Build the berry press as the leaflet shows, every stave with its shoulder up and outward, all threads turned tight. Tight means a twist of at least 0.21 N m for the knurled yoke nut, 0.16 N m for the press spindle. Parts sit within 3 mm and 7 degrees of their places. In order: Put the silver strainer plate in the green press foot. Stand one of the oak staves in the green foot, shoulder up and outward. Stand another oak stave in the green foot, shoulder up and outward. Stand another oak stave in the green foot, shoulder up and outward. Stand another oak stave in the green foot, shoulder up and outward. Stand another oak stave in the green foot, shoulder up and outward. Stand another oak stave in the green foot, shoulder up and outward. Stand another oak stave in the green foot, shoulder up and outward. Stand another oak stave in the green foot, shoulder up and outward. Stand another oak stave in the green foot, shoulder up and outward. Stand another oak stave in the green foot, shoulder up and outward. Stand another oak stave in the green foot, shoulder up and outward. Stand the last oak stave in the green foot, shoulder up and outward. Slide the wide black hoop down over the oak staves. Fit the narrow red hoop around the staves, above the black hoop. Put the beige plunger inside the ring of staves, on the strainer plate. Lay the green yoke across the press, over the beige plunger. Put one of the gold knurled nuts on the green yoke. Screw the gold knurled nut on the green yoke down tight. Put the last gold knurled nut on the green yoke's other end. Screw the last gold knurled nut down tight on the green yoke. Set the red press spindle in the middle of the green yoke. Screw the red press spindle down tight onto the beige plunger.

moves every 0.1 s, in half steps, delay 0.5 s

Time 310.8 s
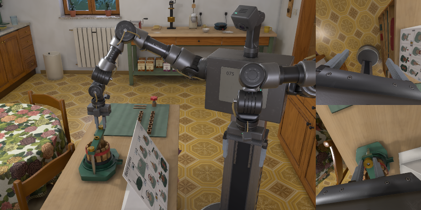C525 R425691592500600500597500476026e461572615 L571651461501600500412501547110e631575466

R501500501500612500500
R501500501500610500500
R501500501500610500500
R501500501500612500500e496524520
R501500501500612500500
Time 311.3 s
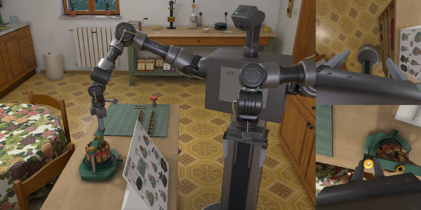C525 R425691592500600500521500402026e460578624 L571651461501600500412501547110e631575466

R501500501500610500500
R501500501500610500500
R501500501500610500500
R501500501500612500500
R501500501500612500500
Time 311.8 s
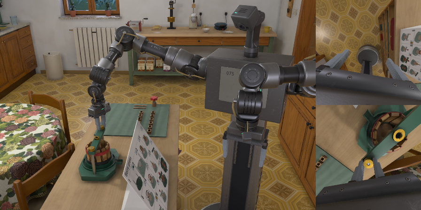C525 R425691592500600500427500432026e459585631 L571651461501600500412501547110e631575466

R501500501500612500500
R501500501500612500500
R501500501500612500500
R501500501500610500500
R501500501500602500500
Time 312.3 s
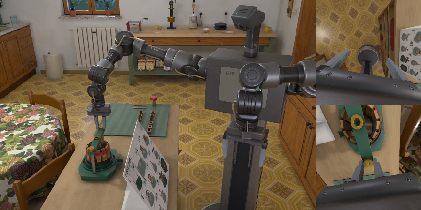C525 R425691592500600500404500527026e458593636 L571651461501600500412501547110e631575466

R501500501500566500500
R501500501500526500500
hold
hold
R501500501500498500510
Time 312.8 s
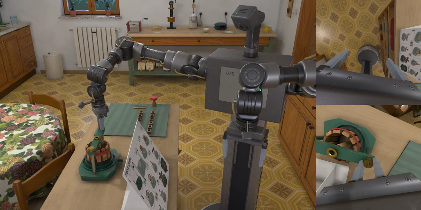C525 R425691592500600500472500596026e457599639 L571651461501600500412501547110e631575466

R501500501500498500507
hold
hold
R500500500500492500500
R501500499500456500500e502484496
R501500499500416500500
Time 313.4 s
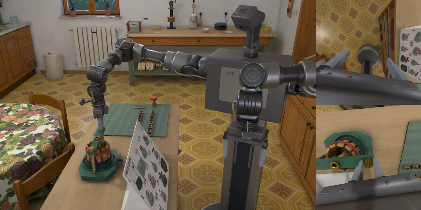C525 R425691592500600500492500600026e457600639 L571651461501600500412501547110e631575466

R501498499500394500500
R500498500500392500500
R500498500499392501500
R500500500499390501500
R500500500500390500500
